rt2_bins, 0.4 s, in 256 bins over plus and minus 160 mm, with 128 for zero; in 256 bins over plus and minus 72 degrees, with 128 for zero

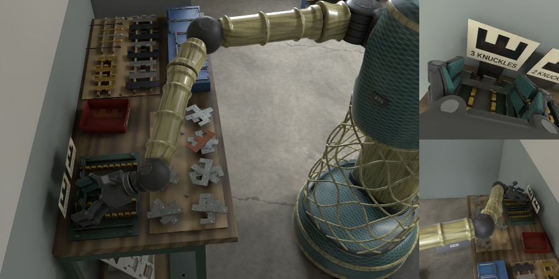R 1096 -270 62, 78 -47 -42, -52 -85 0, 99. Camera 1198 470 1038, -40 -54 -74, -80 60 -1

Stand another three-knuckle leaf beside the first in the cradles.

0 128 128 115 128 128 128 50
